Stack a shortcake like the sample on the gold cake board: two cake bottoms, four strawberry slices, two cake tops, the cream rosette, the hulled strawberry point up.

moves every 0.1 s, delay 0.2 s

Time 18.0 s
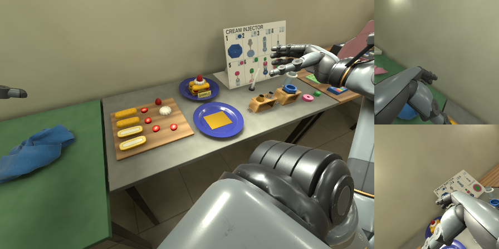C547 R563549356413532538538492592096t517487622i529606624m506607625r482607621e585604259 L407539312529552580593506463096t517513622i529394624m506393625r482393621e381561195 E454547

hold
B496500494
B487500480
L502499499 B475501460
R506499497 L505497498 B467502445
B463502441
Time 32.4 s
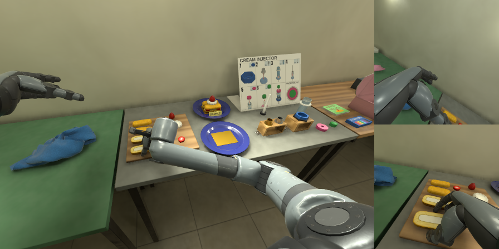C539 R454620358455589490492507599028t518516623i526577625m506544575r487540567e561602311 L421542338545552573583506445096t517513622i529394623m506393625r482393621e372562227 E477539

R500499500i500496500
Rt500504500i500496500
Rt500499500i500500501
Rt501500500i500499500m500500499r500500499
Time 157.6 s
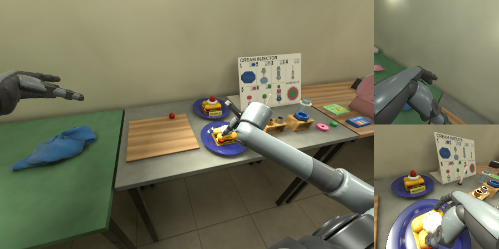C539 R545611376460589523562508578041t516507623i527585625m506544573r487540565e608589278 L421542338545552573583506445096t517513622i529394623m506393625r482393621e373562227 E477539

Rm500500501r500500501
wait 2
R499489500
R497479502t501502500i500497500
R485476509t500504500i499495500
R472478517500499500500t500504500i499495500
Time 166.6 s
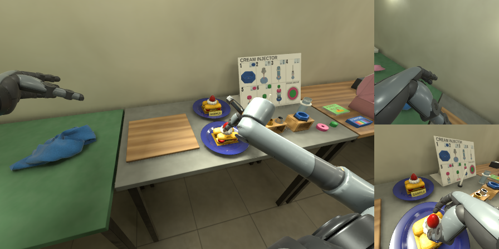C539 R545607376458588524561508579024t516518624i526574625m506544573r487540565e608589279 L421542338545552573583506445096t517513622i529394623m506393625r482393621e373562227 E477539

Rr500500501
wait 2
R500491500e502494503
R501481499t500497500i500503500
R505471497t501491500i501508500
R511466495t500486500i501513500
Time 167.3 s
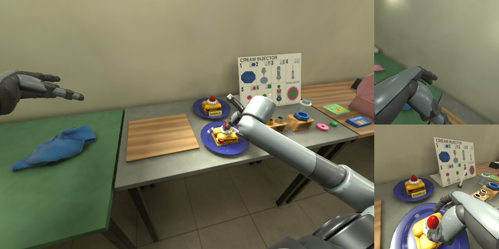C539 R545604376458588524561508579025t516518624i526575625m506544574r487540567e608588280 L421542338545552573583506445096t517513622i529394623m506393625r482393621e373562227 E477539

R520468491t500486500i501513500
R530475488
R536482485
R536488485
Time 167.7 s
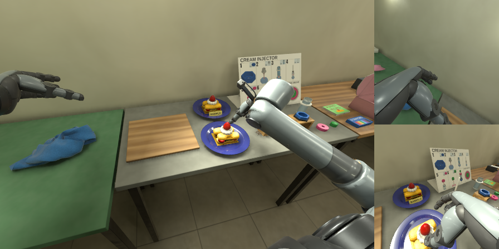C539 R552590373458588524561508579046t517504624i527589625m506544574r487540567e609586279 L421542338545552573583506445096t517513622i529394623m506393625r482393621e373562227 E477539

R531493487
R522496491
R512498495
hold
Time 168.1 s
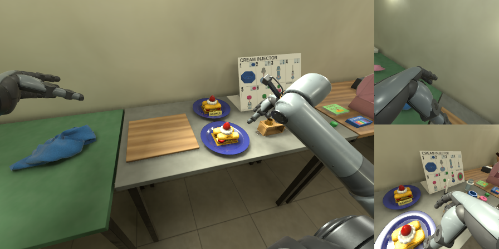C539 R566586367458587524561508579050t516501624i528591625m506544574r487540567e610589270 L421542338545552573583506445096t517513622i529394623m506393625r482393621e372562227 E477539

hold
hold
hold
hold
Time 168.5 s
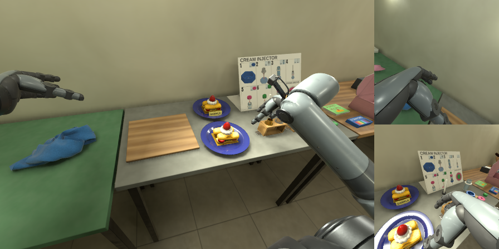C539 R568585367458588524561508579050t516501624i528591625m506544574r487540567e611590267 L421542338545552573583506445096t517513622i529394623m506393625r482393621e373562227 E477539

hold
hold
hold
hold
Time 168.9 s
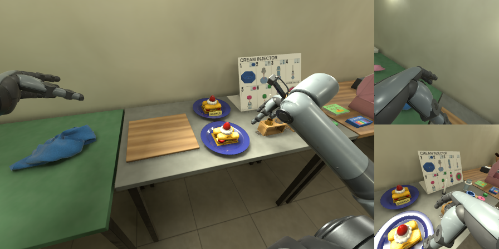C539 R568585367458588524561508579050t516501624i528591625m506544574r487540567e610590267 L421542338545552573583506445096t517513622i529394623m506393625r482393621e373562227 E477539

hold
hold
hold
hold
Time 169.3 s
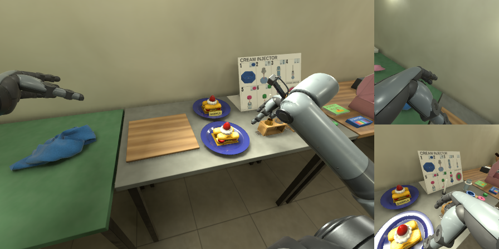C539 R568585367458588524561508579050t516501624i528591625m506544574r487540567e611590267 L421542338545552573583506445096t517513622i529394623m506393625r482393621e373562227 E477539

done
